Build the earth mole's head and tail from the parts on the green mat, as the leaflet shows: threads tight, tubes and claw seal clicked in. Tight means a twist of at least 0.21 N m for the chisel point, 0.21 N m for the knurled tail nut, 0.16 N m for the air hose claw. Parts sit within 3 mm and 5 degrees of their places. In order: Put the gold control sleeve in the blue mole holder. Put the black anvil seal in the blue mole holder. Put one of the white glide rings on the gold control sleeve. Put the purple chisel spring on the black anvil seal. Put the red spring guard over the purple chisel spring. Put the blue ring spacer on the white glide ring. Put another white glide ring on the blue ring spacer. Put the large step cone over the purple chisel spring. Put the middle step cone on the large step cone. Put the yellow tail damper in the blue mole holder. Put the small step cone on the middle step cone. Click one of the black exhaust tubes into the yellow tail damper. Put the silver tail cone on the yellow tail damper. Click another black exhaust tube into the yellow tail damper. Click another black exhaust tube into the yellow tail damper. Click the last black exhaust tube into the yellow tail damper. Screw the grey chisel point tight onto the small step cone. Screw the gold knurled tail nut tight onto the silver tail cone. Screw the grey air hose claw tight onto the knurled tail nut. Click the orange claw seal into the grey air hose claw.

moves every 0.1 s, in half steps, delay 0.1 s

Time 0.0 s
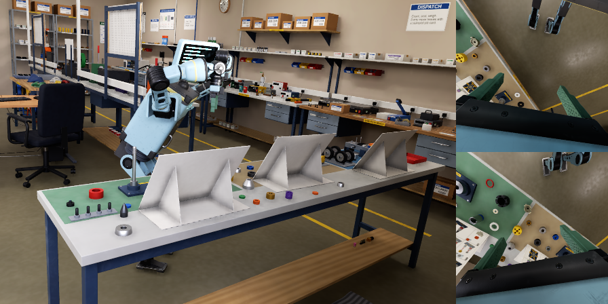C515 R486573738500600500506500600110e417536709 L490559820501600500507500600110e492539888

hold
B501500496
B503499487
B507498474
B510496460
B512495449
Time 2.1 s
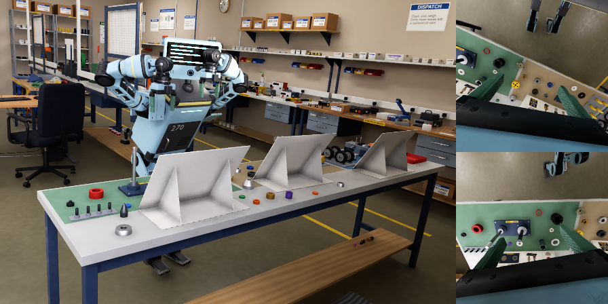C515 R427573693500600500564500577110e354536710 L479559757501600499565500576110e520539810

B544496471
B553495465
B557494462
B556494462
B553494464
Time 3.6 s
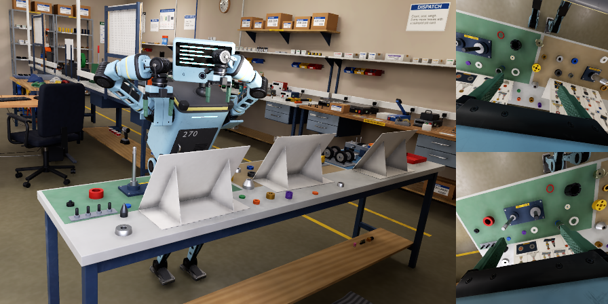C515 R429573660500600500578500563110e360536692 L492559712500600500579500562110e543539756

hold
hold
hold
L501500497
L502500492496500500500
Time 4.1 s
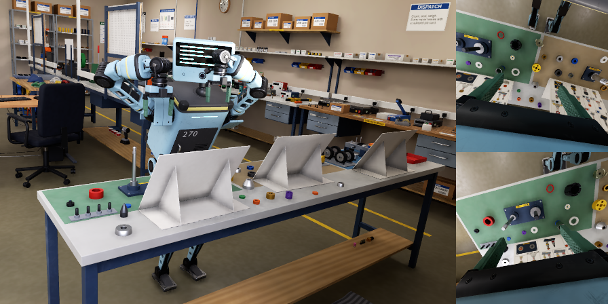C515 R428573660500600500578500563110e360536692 L492559712500600499579500562110e543539756

L505500476487500501500
L511496459476500502500e513496511
L520492441467500502500e519494517
L530484426457502501500e524494519
L539474414448504497500e528496521
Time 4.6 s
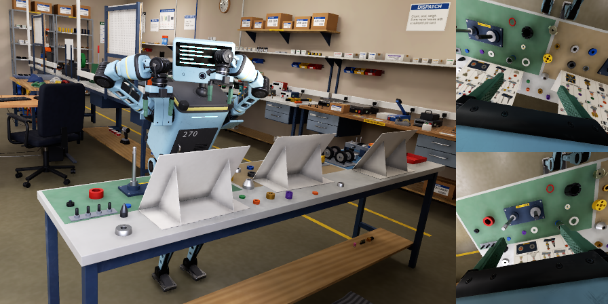C515 R428573660500600500578500563110e360536692 L496557699499597475579516559110e547538759

L548460406442506491500e530498525
L558444403437510485500e532496528
L567426407431512479500e535494533
L572412416429514471500e536496535
L571398430431516463500e536498535
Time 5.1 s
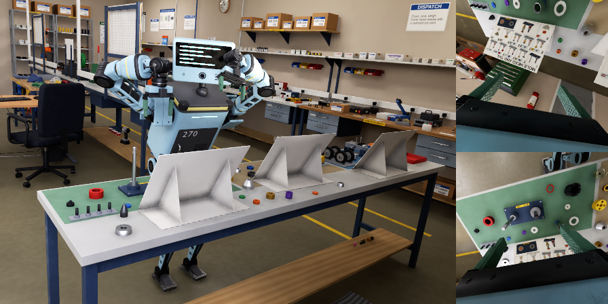C515 R428573660500600500578500563110e360536692 L511543676506570429587532539110e553537765

L565392448434518457500e534498536
L557392463439518452500e532498537
L548396480444516449500e531500535
L536404494448514449500e528500533
L526418501457512453500e523502528
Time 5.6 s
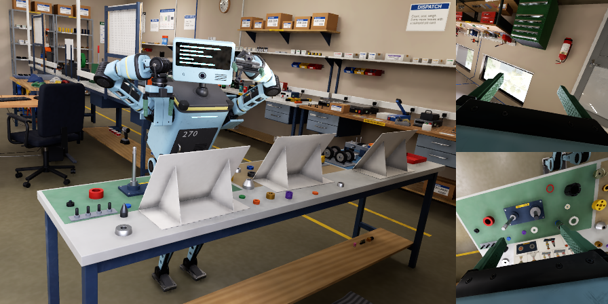C515 R428573660500600500578500563110e360536692 L526515666510517402599505511110e562537774

L517434506466510455500e520504523
L509448511472508463500e516502521
L506466510480506472500e512502516
L502480508487504482500
L502490503
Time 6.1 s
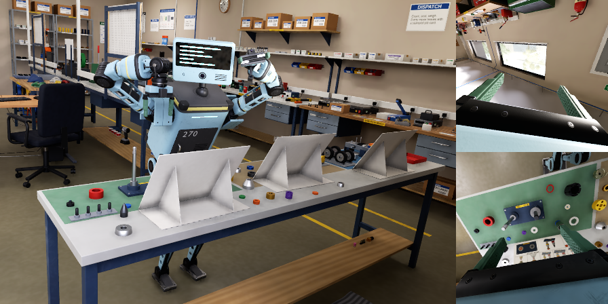C515 R428573660500600500578500563110e360536692 L529501668503487401596471506110e567537781

L500496500
L500500500500500500500
hold
L500500500
hold
L500494500495500496500
L500488504491502489500
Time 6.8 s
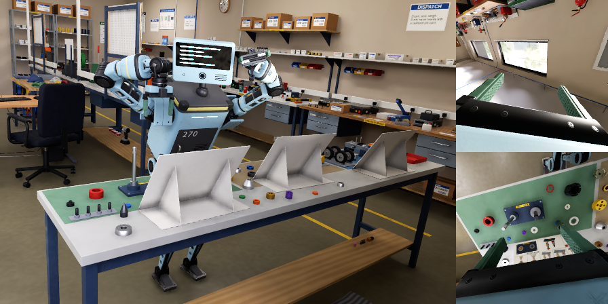C515 R428573660500600500578500563110e360536692 L529500668502486401595470506110e567538781

L500482509490504483500
L501474513485504474500e509498516
L497470520480506465500e512500521
L494470526477508458500e515504523
L492472530474508450500e518506524
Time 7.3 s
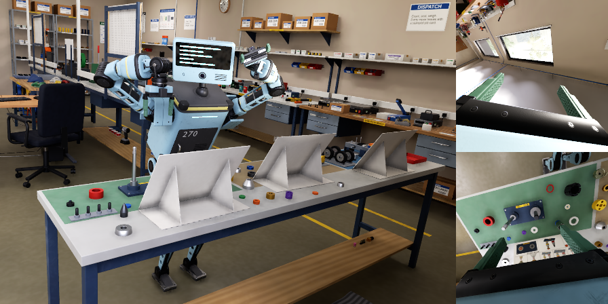C515 R428573660500600500578500563110e360536692 L529494671495475403587452508110e569538784

L487474535472508442500e517504527
L483488539474508437500
L477502545474508430500
L476516548473508423500
L477536545476508420500
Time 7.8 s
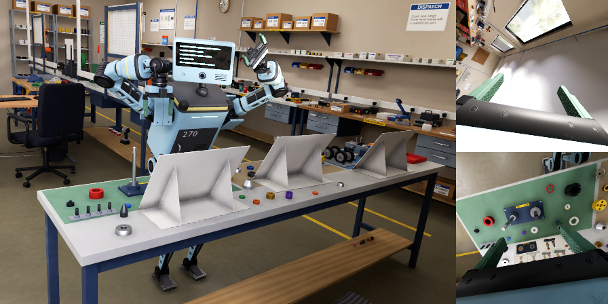C515 R428573660500600500578500563110e360536692 L525490681469462413549415519110e574539792

L482558545479506413500
L489574545482506411500e519512542
L500592541488508413500e520518539
L516608537492506413500e517516539
L528618537494506412500
